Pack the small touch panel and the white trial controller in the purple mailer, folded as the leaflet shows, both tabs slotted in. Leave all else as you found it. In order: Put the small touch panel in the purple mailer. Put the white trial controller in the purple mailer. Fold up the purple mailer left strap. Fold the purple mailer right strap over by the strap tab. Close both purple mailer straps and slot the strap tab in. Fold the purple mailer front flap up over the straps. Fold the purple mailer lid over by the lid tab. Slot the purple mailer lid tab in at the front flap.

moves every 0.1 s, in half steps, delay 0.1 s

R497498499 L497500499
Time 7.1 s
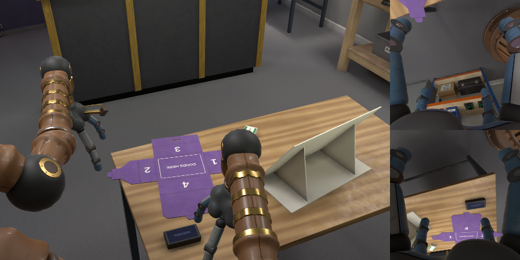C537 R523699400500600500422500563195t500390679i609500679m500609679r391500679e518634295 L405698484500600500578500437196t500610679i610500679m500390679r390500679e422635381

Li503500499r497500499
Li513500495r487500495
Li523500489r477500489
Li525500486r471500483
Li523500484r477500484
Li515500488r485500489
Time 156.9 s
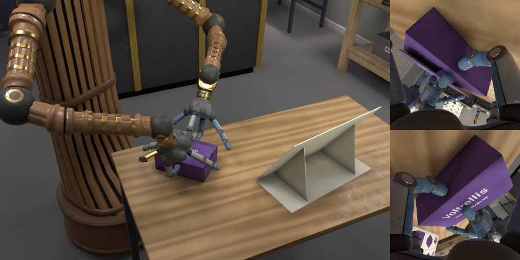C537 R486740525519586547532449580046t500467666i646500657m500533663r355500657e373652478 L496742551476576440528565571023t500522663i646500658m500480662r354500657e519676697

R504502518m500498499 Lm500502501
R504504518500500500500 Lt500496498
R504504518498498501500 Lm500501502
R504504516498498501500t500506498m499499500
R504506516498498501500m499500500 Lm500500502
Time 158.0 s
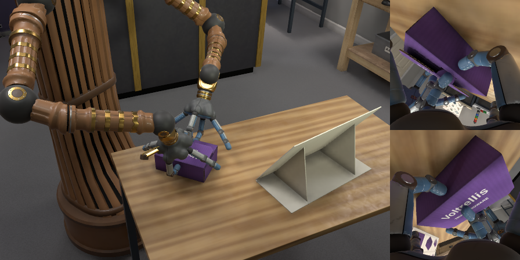C537 R486741525517588544533453582046t500466666i646500657m500531661r355500657e375650478 L496742551476576440528565571023t500522663i646500658m500480662r354500657e519676697

Rm499503504 Lm500498503
L497508497506500498500m500498504
R502504512504498499500t500507497m499504504 L495508498509500496500t500496498
R501504508 L495508498513502495500
R501504508504500499500m499505505 L495508498515502494500m500497505
R501504508504500499500 L496508495515500494500t500498499
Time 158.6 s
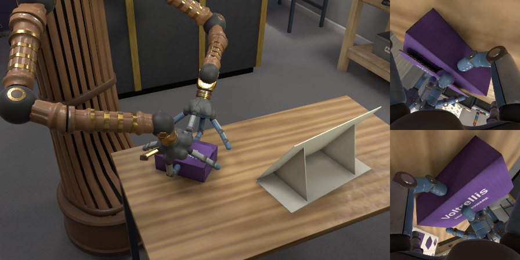C537 R486741525518588545532452582046t500466666i646500657m500532661r355500657e374651478 L496742551477579443530561574021t500520662i646500658m500480662r354500657e521675695

Rm499505505 L497508497513500495500m500496505
L497508497511500496500t500499499
Rm499505504 L497508497509500496500
Rt500505497m499506504 Lm500494506
Lt500499500
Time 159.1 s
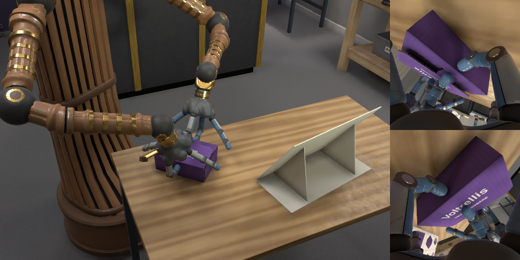C537 R486741524518587546532450581046t500467665i646500657m500532663r355500657e373651478 L496741551480585451532553579020t500520662i646500658m500481661r354500657e524672689

Lt500499500m500493506
Lt500500501m500492507
Rm500505504 L496510500
Lt500501500m500491507
R502504512498500501500 Lt500503500m500488507
R502504512496500501500 Lt500503500m500487508
R502504512496500501500t500504498 L498508501m500486508
R503504514496500501500m500504504
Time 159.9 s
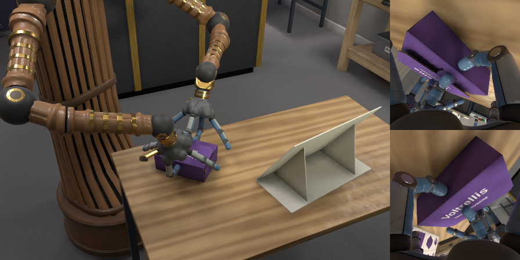C537 R486741525518587545532451581047t500467665i646500657m500534663r355500657e374651478 L496742551481585451532552579023t500523663i646500658m500480661r354500657e524672689

R503506514496498501500 Lm500486508
R502506512496498501500 Lm500486509
hold
R502506512498500501500t500505498m500506505 Lm500485509
hold
